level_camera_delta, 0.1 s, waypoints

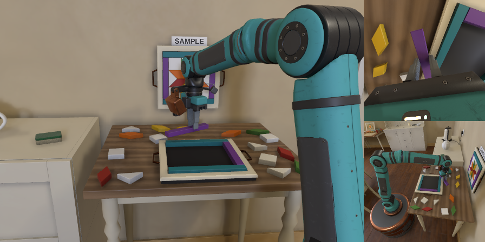R 48 345 1002, 0 100 0, 55 0 -84, 24. Base. Camera 424, 0 31 95, 100 -1 0

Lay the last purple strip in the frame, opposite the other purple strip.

R481499467499471501477 B500500500
